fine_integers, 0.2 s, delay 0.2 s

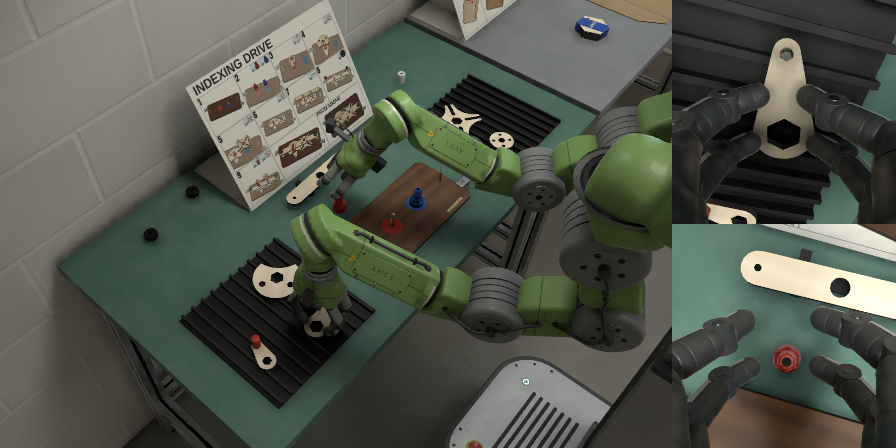R 625 134 88, 48 15 -86, 30 -95 0, 34, tips 18 -25 146, 18 25 147, -18 25 146, -18 -25 147. L 446 374 28, 0 1 -100, -98 -21 -1, 16, tips 19 15 146, 18 -17 146, -18 -24 146, -18 24 146. Base. Camera -14 846 1114, 42 -47 -78, -75 -66 0
62496,13400,8778,-29247,-4458,-7874,3404,1842,-2501,14647,1842,2503,14686,-1842,2510,14630,-1842,-2519,14666,44570,37406,2830,-24350,19731,1,1600,1853,1480,14567,1842,-1721,14619,-1842,-2357,14626,-1842,2380,14626,0,0,0

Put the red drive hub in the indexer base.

62532,13420,8246,-29106,-4832,-7869,3399,1842,-2515,14649,1842,2507,14608,-1842,2580,14554,-1842,-2595,14676,44471,37406,2337,-24410,19772,15,129,1851,-321,13674,1842,1078,13220,-1842,642,13330,-1842,-622,13330,7,-4,3
